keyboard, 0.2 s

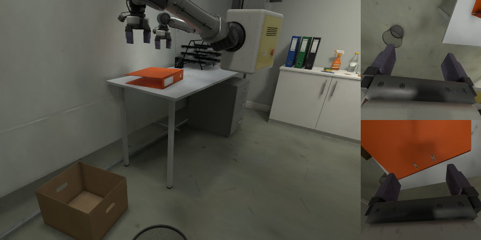R -110 132 1509, 0 100 0, 62 0 78, 94. L -196 71 1081, 0 100 0, 62 0 78, 94. Camera 1120, 2 40 91, 100 -5 0

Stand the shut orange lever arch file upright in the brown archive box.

R> d13 w15 e2 L> w19 e2
